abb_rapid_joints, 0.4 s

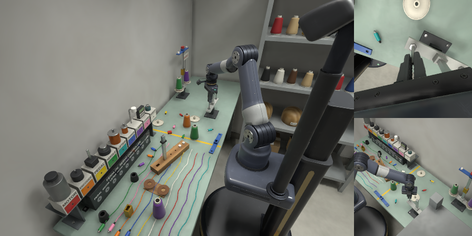R joints 48 39 75 0 66 91, 393 -373 166, 0 1 -100, 65 -76 0, 7. Torso joints 437. Base. Camera 125 785 830, 34 -75 -57, -92 -40 -2
MoveAbsJ [48.4,39.0,75.0,0.3,66.2,91.1], vmax, fine, tool0;
g_MoveTo 6.8;
Set_torso [437.4];
Set_base [0.0,0.0,0.0];

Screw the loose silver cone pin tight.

MoveAbsJ [48.4,39.0,75.1,0.4,66.2,142.8], vmax, fine, tool0;
g_MoveTo 0.0;
